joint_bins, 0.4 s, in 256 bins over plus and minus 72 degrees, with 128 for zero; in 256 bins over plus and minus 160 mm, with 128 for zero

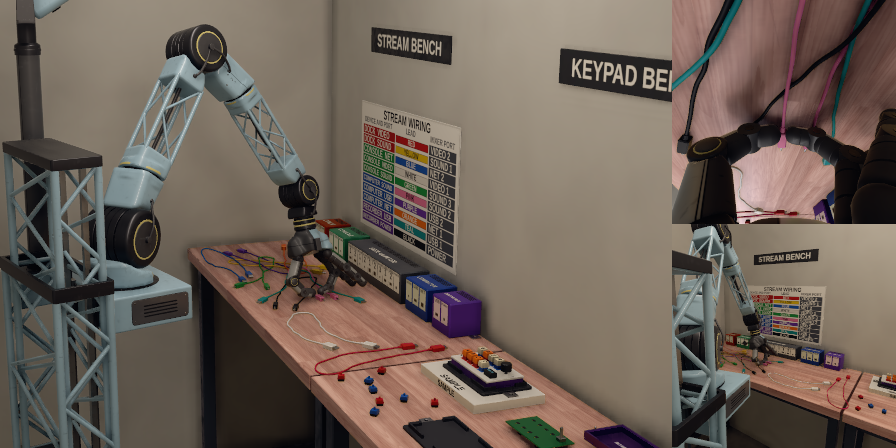R joints -29 33 -23 120 -5 29 22, 618 21 9, 4 -25 -97, 99 -14 8, 5, tips 0 -16 157, 30 122 159, 0 12 159, -30 122 159. Torso joints 469. Base. Camera -902 -2156 818, 57 79 -23, 81 -59 1

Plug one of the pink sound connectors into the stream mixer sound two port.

127 125 127 128 127 131 128 0 128 129 127 128 121 133 128 127 128 128 121 133 128 128 128 128
